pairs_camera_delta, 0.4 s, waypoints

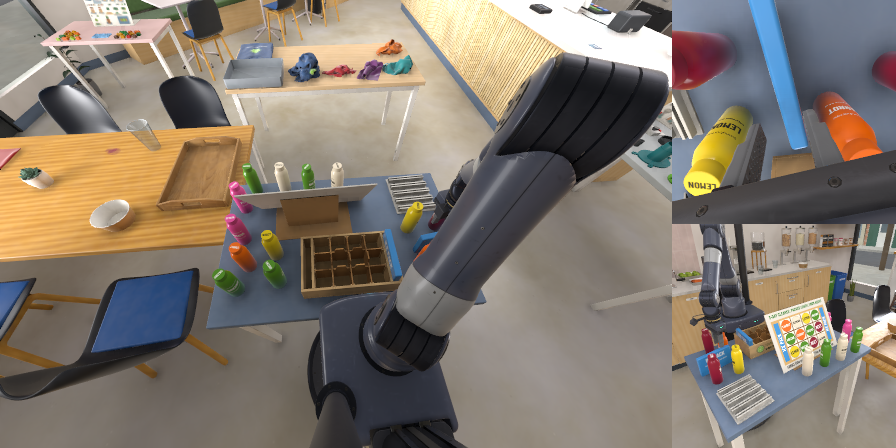R 337 8 729, -1 55 84, 27 81 -53, 39. Base. Head -6 57. Camera 1602, 0 -54 -84

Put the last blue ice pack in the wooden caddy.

position x=+32 y=+27 z=+38 rotation rx=+0.0 ry=+1.6 rz=+1.7 | base forward=+0 left=+0 turn_left=+0.0 | head pan=-0.1 tilt=-0.1
